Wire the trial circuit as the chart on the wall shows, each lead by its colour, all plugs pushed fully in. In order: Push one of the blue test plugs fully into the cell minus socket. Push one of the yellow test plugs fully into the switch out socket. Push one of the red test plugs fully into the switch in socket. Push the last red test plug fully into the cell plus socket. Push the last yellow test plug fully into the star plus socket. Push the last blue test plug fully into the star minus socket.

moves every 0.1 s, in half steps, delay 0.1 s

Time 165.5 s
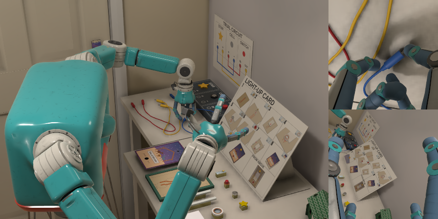C530 R534687550530512595594511469126t500427623i572500623m500572623r428500623e481738475 L517790733498600491526509596014t500545623i515500623m500517579r485500623e448721740

hold
Lt500499500
Lt500498500
Lt500497500
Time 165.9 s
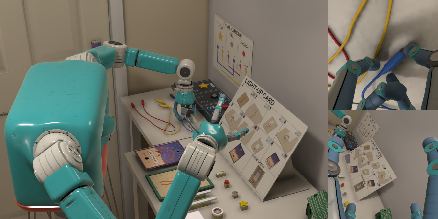C530 R534687550530512595594511469126t500427623i572500623m500572623r428500623e481738475 L517790733498600491526509596014t500545623i515500623m500517579r485500623e448721740

Lt500497500
hold
Lt500500501
Lt500502500
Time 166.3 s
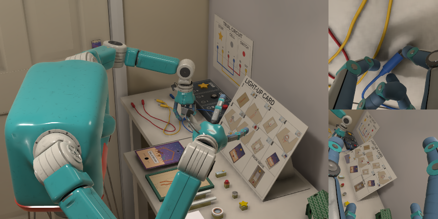C530 R534687550530512595594511469126t500427623i572500623m500572623r428500623e481738475 L517790733498600491526509596011t500542623i515500623m500517579r485500623e448721740

Lt500504500
Lt500504499
Lt500502500
L500498500497500499500
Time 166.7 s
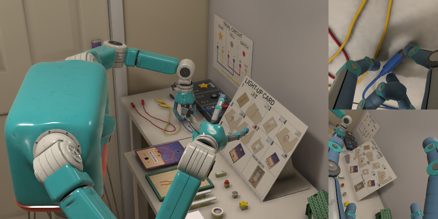C530 R534687550530512595594511469126t500427623i572500623m500572623r428500623e481738475 L517790733498600491526509596015t500546623i515500623m500517579r485500623e448721740

L499498498496500500500t500499500
Lt500499500
L497496499498500501500
Lt500497500
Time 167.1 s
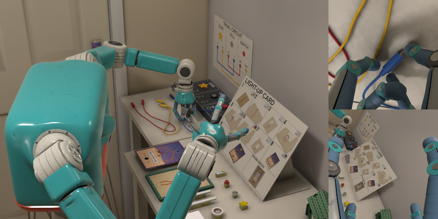C530 R534687550530512595594511469126t500427623i572500623m500572623r428500623e481738475 L517791733498599490526511596015t500545623i515500623m500517579r485500623e448722740

hold
Lt500499500
L500498500t500501500i499500500r501500500
Li494500500r506500500
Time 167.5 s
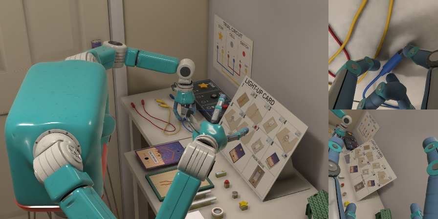C530 R534687550530512595594511469126t500427623i572500623m500572623r428500623e481738475 L517790733497599489526511596013t500543623i515500623m500517579r485500623e448722740

hold
Li495500500
hold
Li498500500
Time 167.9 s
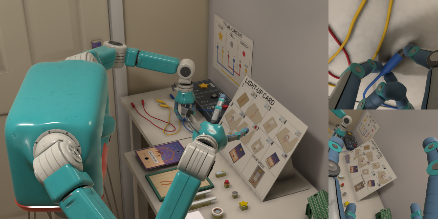C530 R534687550530512595594511469126t500427623i572500623m500572623r428500623e481738475 L517790733497599489526511596014t500544623i510500624m500517579r490500624e448722740

Li497500499r503500499
Li495500498r504500499
Li495500497r505500498
Li494500497r506500497
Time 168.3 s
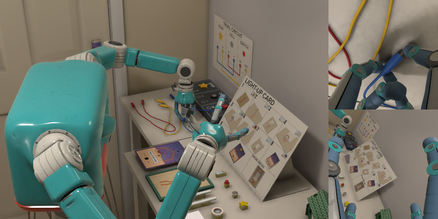C530 R534687550530512595594511469126t500427623i572500623m500572623r428500623e481738475 L517790733497599489526511596014t500544623i509500624m500517579r491500624e448722740

Li494500497r507500497
Li494500497r507500496
Lr507500496
Li493500497
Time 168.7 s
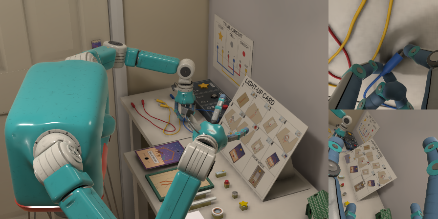C530 R534687550530512595594511469126t500427623i572500623m500572623r428500623e481738475 L517790733497599489526511596014t500544623i509500623m500517579r492500623e448722740

Li491500496r509500496
Li490500496r511500496
Li488500495
Li487500495r512500495
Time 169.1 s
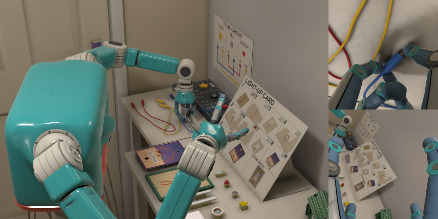C530 R534687550530512595594511469126t500427623i572500623m500572623r428500623e481738475 L517790733497599489526511596014t500544623i508500624m500517579r492500624e448722740

Lt500499500i486500493r513500494
Li486500492r514500492
hold
hold
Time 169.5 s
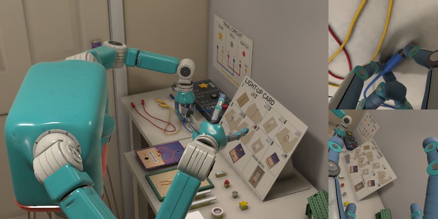C530 R534687550530512595594511469126t500427623i572500623m500572623r428500623e481738475 L517790733497599489526511596014t500544623i508500625m500517579r492500625e448722740

hold
L497494499505500497500
L497490499512500496500
L499486498519500494500t500501500i499500498r502500498
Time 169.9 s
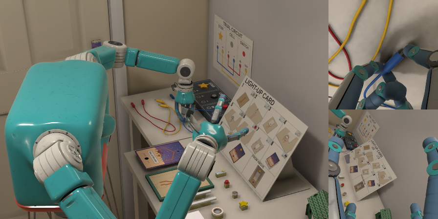C530 R534687550530512595594511469126t500427623i572500623m500572623r428500623e481738475 L517790733498600492526508596013t500544623i508500624m500517579r492500625e448721741

L498482496526500493500i498500497r502500497
L498480496527498492500i498500497r502500497
L499480498526498493500i495500496r504500496
L498484496522500495500i493500496r506500496
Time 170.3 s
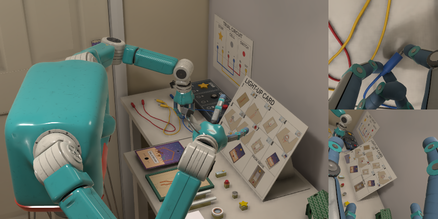C530 R534687550530512595594511469126t500427623i572500623m500572623r428500623e481738475 L517787733503599510525489596014t500545623i509500623m500517579r491500623e447717742

L499488498516500496500i491500497r508500497
hold
L497496499502500499500
hold
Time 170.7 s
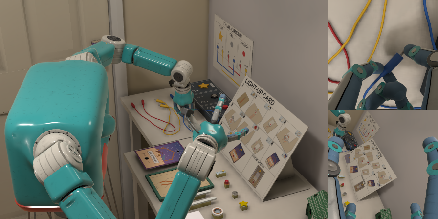C530 R534687550530512595594511469126t500427623i572500623m500572623r428500623e481738475 L517785732506598519525480595014t500545623i508500623m500517579r491500624e447717742

hold
Lt500492500i499500499r503500499
Lt500480500r506500498
Li498500499r508500497
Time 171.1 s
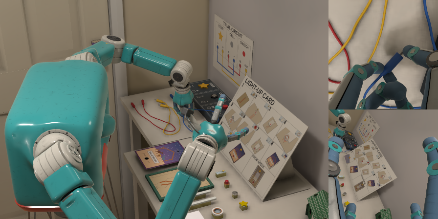C530 R534687550530512595594511469126t500427623i572500623m500572623r428500623e481738475 L517785732506598519525480595006t500537623i509500624m500517579r491500624e447717742

Lt500486500i495500498r510500496
Lt500495500i493500497r511500495
Lt500499500i490500496
Li487500494r510500494
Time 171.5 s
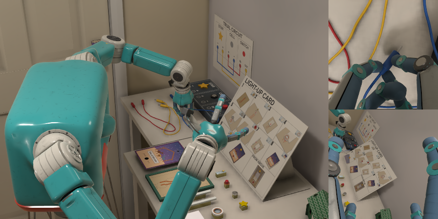C530 R534687550530512595594511469126t500427623i572500623m500572623r428500623e481738475 L517785732506598519525480595000t500524623i510500625m500517579r494500624e446717742

hold
hold
hold
hold
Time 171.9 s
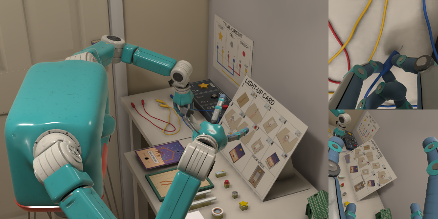C530 R534687550530512595594511469126t500427623i572500623m500572623r428500623e481738475 L517785732506598519525480595000t500525623i509500624m500517579r493500624e447717742

hold
hold
hold
L493496499500498500500
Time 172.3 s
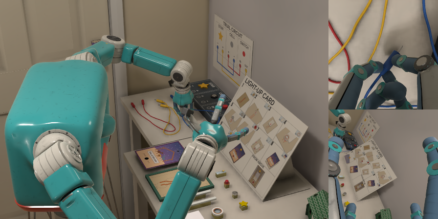C530 R534687550530512595594511469126t500427623i572500623m500572623r428500623e481738475 L517785732506598519525480595000t500525623i509500624m500517579r493500624e447717742

L484496495499496498500
L472496490497492495500
L463494486496488493500
L453494485493486492500
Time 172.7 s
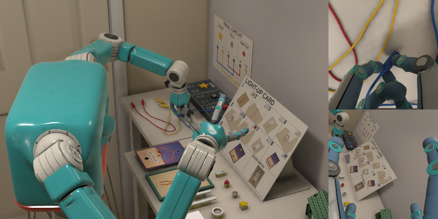C530 R534687550530512595594511469126t500427623i572500623m500572623r428500623e481738475 L512784730508598518519481596000t500525623i509500624m500517579r493500624e442714743

L447494481493484490500
L444494480492484489500
L442492481493484488500
L442492481494484489500
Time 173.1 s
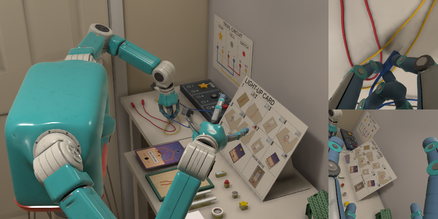C530 R534687550530512595594511469126t500427623i572500623m500572623r428500623e481738476 L501784726514598514507485599000t500525623i509500624m500517579r493500624e432703745

L445492482493482490500
L450494484493484490500
L458494486495488491500
L469494489497492495500
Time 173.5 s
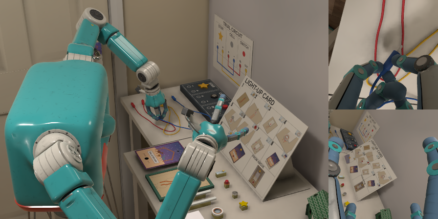C530 R534687550530512595594511469126t500427623i572500623m500572623r428500623e481738476 L490783722520597511495489599000t500525623i509500624m500517579r493500624e429688744

L480496493496494497500
L489498497e501488497
hold
hold
